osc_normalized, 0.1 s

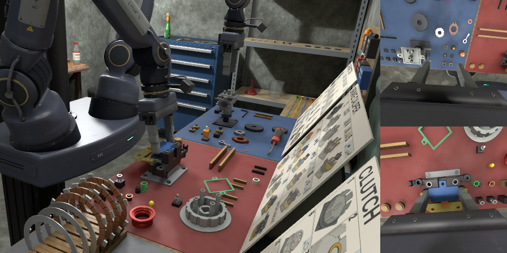R 341 -39 84, 19 0 -98, -1 -100 0, 64. L 380 332 224, 0 0 -100, 0 -100 0, 60. Base. Camera 687 -714 411, -36 87 -34, 91 40 8

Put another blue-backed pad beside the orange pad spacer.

[-0.005, 0.006, 0.002, 0.000, 0.000, 0.000, 0.00, 0.000, 0.000, 0.000, 0.000, 0.000, 0.000, -0.09, 0.000, 0.000, 0.000]
